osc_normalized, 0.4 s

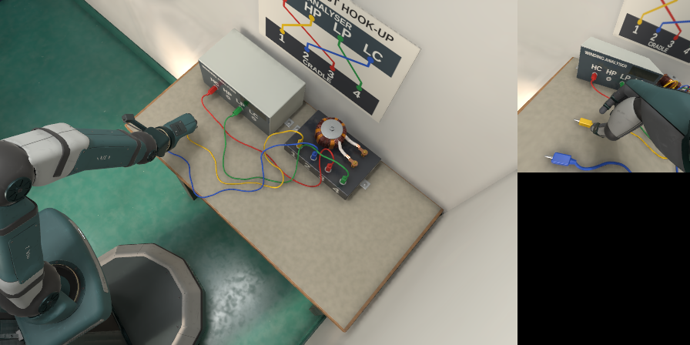R 512 239 57, 3 37 -93, 100 -2 2, 12, tips 15 28 124, 15 67 126, 7 43 74. Camera 427 -319 1087, 18 30 -94, 84 -54 -2

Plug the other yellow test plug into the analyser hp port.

[-0.007, -0.006, -0.011, -0.014, -0.015, 0.021, 0.74, 0.000, 0.000, 0.000, 0.000, 0.000, 0.000, 0.000, 0.000, 0.000]
